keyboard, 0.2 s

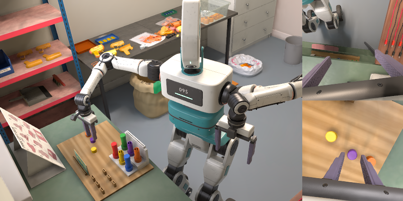R -448 1205 1324, 0 100 0, -74 0 67, 46. L 254 975 907, 0 100 0, 79 0 -61, 128. Base. Camera 1259, -5 60 80, 100 9 0

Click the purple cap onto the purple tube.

R> f4
